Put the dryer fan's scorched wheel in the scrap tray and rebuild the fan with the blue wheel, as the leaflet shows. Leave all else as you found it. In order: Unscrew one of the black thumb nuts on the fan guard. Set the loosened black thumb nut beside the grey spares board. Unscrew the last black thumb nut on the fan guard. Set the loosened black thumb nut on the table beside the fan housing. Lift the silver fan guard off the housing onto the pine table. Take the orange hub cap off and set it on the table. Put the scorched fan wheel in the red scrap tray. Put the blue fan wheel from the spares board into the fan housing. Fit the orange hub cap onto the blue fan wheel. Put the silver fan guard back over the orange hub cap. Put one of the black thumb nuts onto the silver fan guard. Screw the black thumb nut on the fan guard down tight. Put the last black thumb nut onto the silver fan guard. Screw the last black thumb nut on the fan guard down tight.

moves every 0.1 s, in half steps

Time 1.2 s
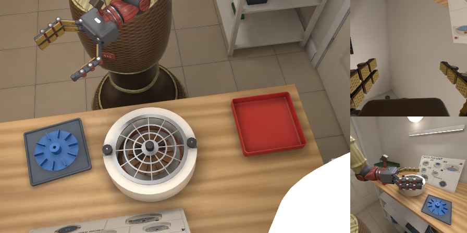C562 R423686386429506430570504429132e459584467

R499496504500500500460
R500496500496500493460
R503494497489500480460
R507490490477502459500
R511486485465506437460
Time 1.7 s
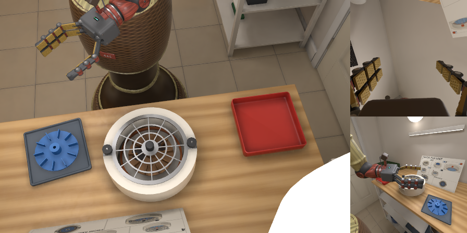C562 R424685384430512430568481429116e457582471

R515482479457510422460
R517482478455514415460
R518482476455520413460
R520482477456524411460
R520482477458528412460
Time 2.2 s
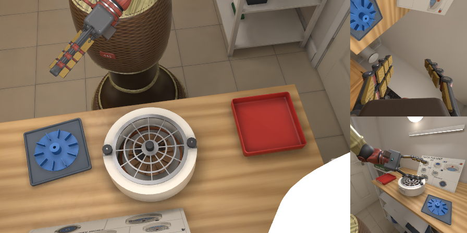C562 R429682378437535431515418444070e450578488

R518482476459532414465
R518482476463538416500
R518482476465542416500
R518480476466546419500
R518480476468550421500
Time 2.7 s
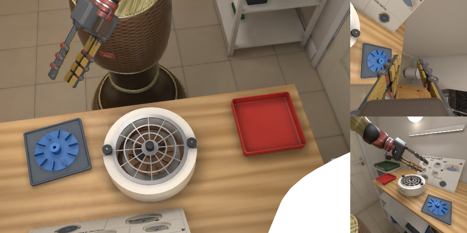C562 R434678371447557437437424484040e447576495

R517480478471554422500
R517482478473558425500
R518482476476562428500
R518482476478564428500
R517480478481568432500
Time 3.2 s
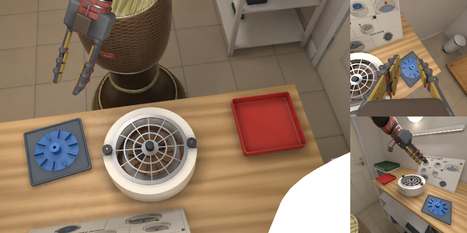C562 R439674364460575448411481541040e448575492

R517480478484572435500
R517482478488576438500
R517482478489578440500
R517482478492580443500
R517482478493582448500
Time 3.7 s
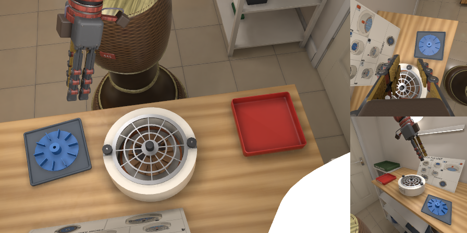C562 R444670358474589464462525589040e449575483

R517482478496586451500
R517482480501588454500
R517480478505588457500
R517482478505590462500
R515482477508592467500
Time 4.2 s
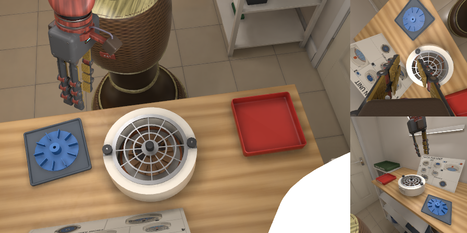C562 R449666351487597482548522585040e449577468

R517482480511594470500
R517482480514590475500
R514484481515584479500
R510488486513566485500
R507490492509544492500
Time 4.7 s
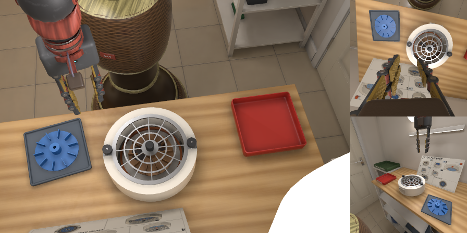C562 R453663346499600499594501533040e449581452

R504492499504524495500
hold
hold
hold
hold
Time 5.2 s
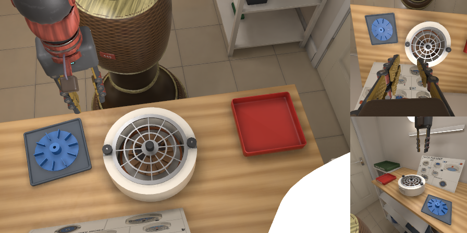C562 R454662346500600500596500527040e449582450

R498498501
R497496503
R496494505
R496494505
hold
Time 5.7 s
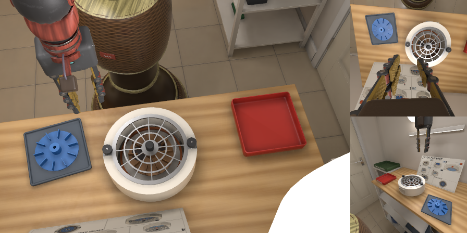C562 R453662346500600500596500527040e449582450

R497496503
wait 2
R499502504e502510488
R499512504e502520488
R499526504e502532488
R497534503e502540488
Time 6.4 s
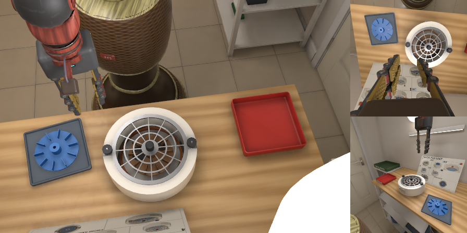C562 R453665346500600500596500527040e449584450

R497542503e502544488
R499546504e502544488
R499542504e502544488
R499534504e502542488
R499530504e502542488
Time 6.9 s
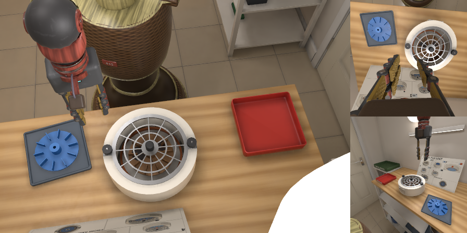C562 R453676346500600500596500527040e449594450

R499534504e502542488
R497532503e502542488
R497532503e502542488
R497532503e502542488
R499536504e502542488
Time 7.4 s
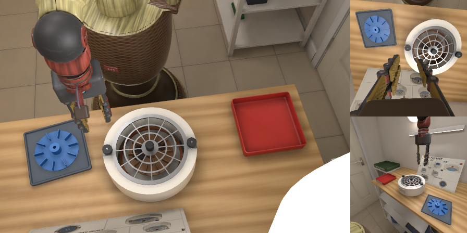C562 R453686346500600500596500527040e449604450

R499532504e502540488
R499532504e502540488
R499530504e501540490
R499532504e502542488
R499532502e502542488
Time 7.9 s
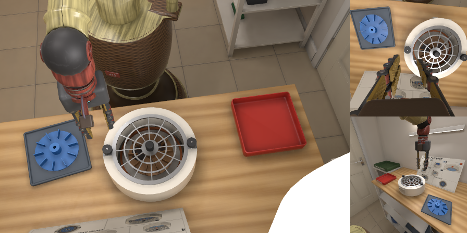C562 R453695346500600500596500527040e449613450

R498534501e502542488
R498534501e502540488
R499532504e501538490
R499530504e501538490
R499528504e501538490
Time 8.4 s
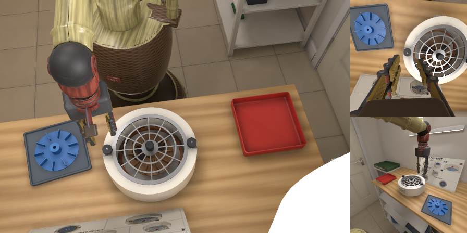C562 R453704346500600500596500527040e449622450

R497528503e501538490
R497528503e501538490
R499532504e501540490
R499532502e502540488
R499530502e502540488
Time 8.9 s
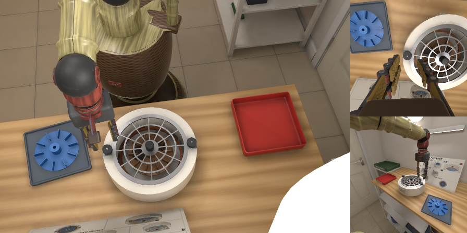C562 R453713346500600500596500527040e449631450

R499522502e501538490
R499512504e500530492
hold
hold
hold
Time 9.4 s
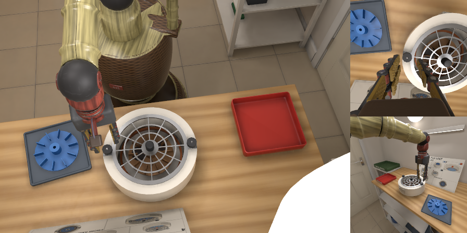C562 R453716346500600500596500527040e449636450

hold
hold
R497506503
R497516503
R497530503
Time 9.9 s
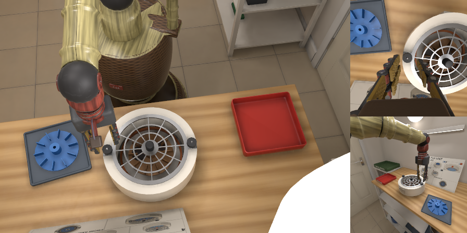C562 R453718346500600500596500527040e449637450

R497540503
R497540503
R497534503
R497524503499498502500
R497516503499498502479
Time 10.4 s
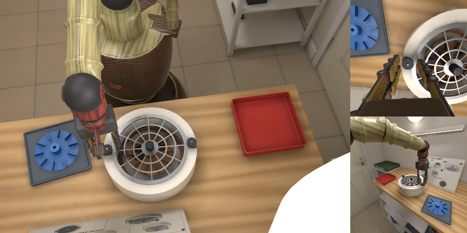C562 R452728346500600500596500527040e449638449

R499504502500500500500
R499498504500502500500
hold
hold
hold
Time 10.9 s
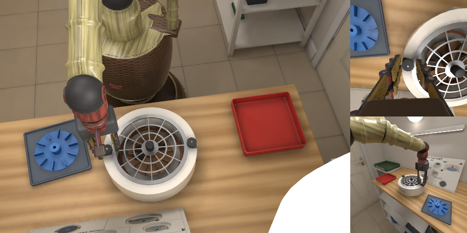C562 R453729346499600500596501527030e449638448

hold
hold
hold
R499496502500454500492
R499496502500408500500
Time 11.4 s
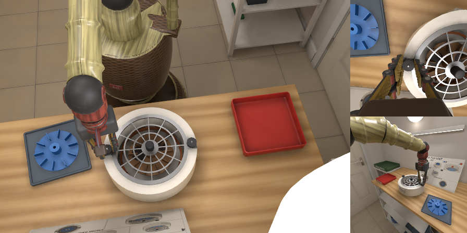C562 R452729346499600500593501537024e449638448

R501496502500384500500
R501496502500382500500
R501496502500382500504
R501496502501382498500
R503496503501382498500
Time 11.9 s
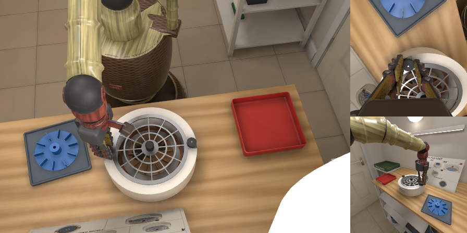C562 R452729346499600500516500599024e449638448

R503496503501382498500
R503496503501382498500
R503496503501382498500
R503496505500382500500
R503496505500382500500
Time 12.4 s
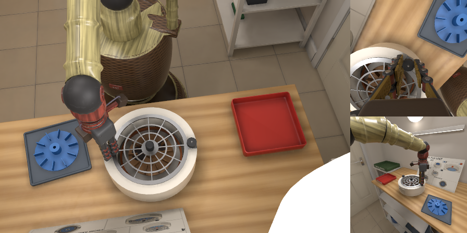C562 R452729345500600499422500563024e449638449

R503496505500382500500
R503496505502382499500
R502496507502382501500
R502496507502382501500
R502496507500384500500
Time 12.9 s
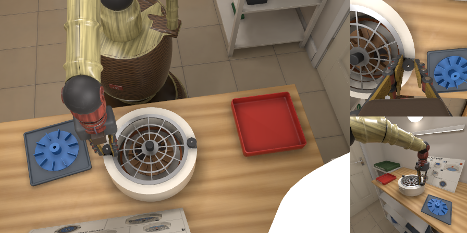C562 R452729345500600500407500464024e449638449

R502496507500384500500
R500496506500382500500
R500496506502382501500
R500496506499382502500
R500496506499382502500
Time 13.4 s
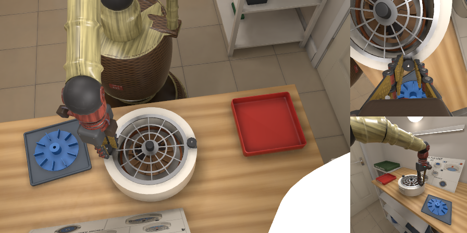C562 R452729346500600500484500401024e449638448

R499496504500382500500
R499496504500390500511
R499496504500428500500
hold
R499496504500496500500
